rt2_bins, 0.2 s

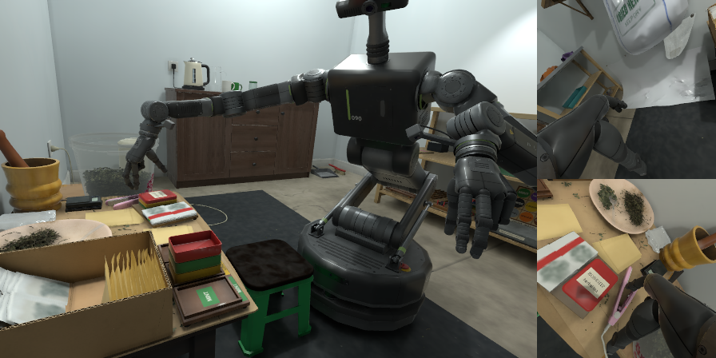R 652 -515 84, -33 -1 -94, 94 2 -33, 96, tips 15 -12 123, 23 102 126, 6 106 125, -10 40 66, -22 39 59. L 560 348 182, 16 6 -98, -93 -33 -17, 96, tips 15 12 123, 24 -105 124, 6 -106 125, -10 -40 66, -21 -39 60. Base. Camera 1098 384 379, -74 -62 -28, -66 75 8

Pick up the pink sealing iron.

0 130 128 127 124 122 103 28 128 136 129 128 118 130 128 118 128 128 128 128 128 128 128 128 128 128 128 128 128 0 128 128 128 128 128 128 128 128 128 128 128 128 128 128 128 128 128 128
